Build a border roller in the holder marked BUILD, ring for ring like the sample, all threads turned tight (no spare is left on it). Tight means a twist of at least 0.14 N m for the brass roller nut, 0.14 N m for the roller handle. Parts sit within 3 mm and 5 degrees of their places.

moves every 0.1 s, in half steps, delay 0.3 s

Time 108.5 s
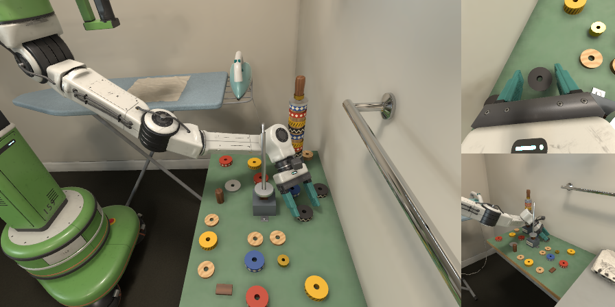C539 R540657367532569436411500455064e440592394

R500500500500500500460
R501500502500500500460
R500498500500500500490
R498498501500500500490
R498498499500500500490
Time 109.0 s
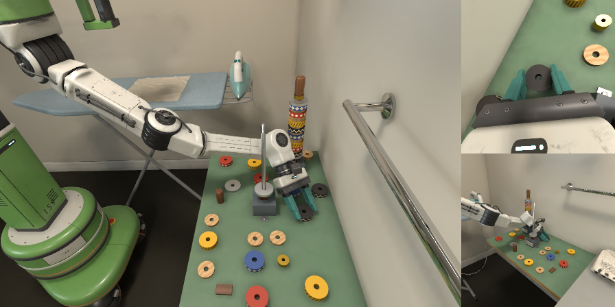C539 R540660367532569435410500455049e441593397

R500500500
hold
hold
hold
R499462502
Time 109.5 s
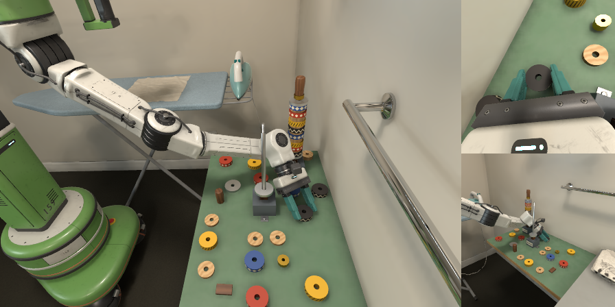C539 R540660367532569436410500455049e440593397

R496426509500496500500e487478439
R486414531500490500500e474478424
R474420555500480500500e469490428
R474414563500474500500
R480404554500470500500
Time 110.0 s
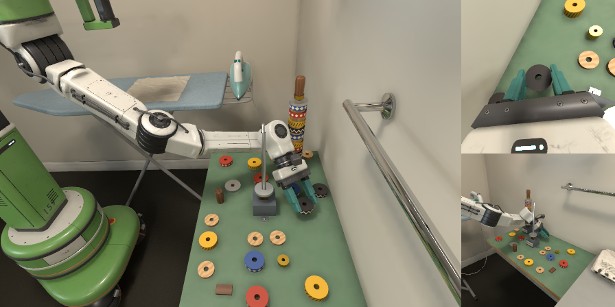C539 R540652368533569436411500454049e439591391

R487398543500468500500
R491394536501466502500
R494392531501464502500
R496392530500464500500
R495396526500464500500
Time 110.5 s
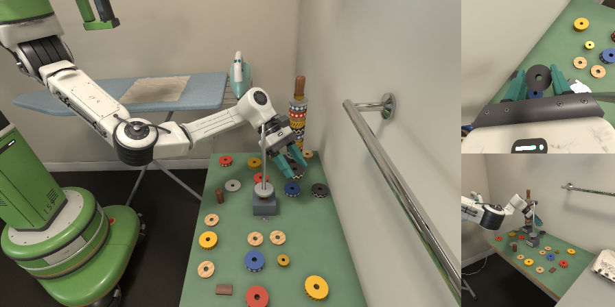C539 R534626383549569447426500432049e432587374

R492402523500462500500e483448455
R490412515500460500500
R491420511500462500500
R489432505500462500500
R488438501500462500500
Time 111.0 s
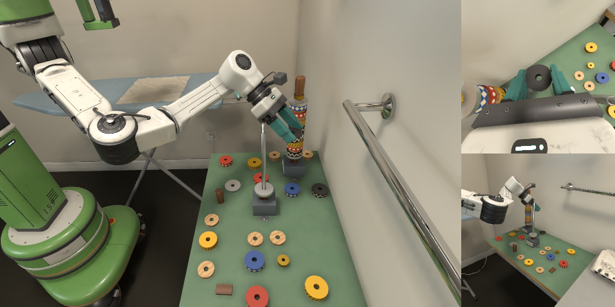C539 R533600390563569466453500412049e428576363

R487444498500462500500
R484448494500462500500
R468454484500464500500
R454460471502466499500
R442472463502474499500
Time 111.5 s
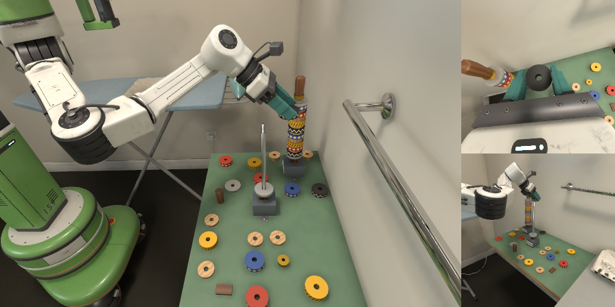C539 R530583391571569490486500401049e420566352

R438488457500482500500
R446504463
R461520472501496502500
R479532485
R492536494
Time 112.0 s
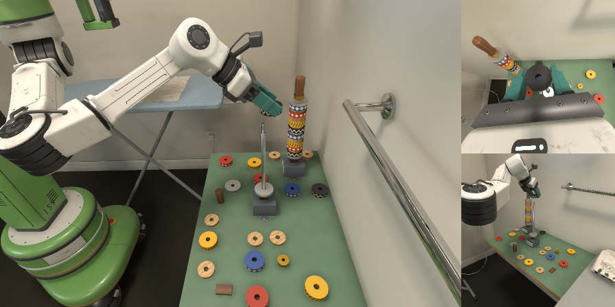C539 R516576382572569507510500401049e403562341

R499536498
R500532500
R500518500
hold
R500500500
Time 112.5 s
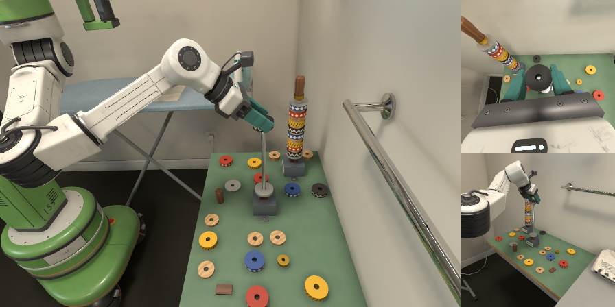C539 R512584380571570508511500401049e396567340

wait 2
R500502500
R500506500
R500518500
R500532500
R498556501
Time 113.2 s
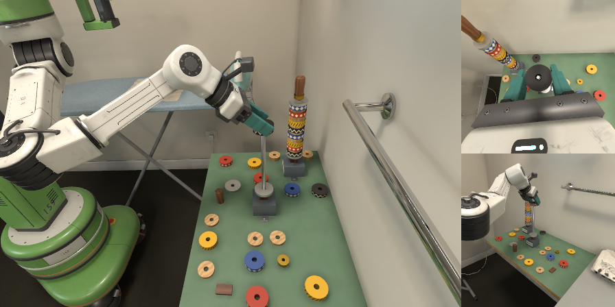C539 R512586380571570508511500401049e396569340

R498576501
R500590500
R500598500
R500604500
R500604500
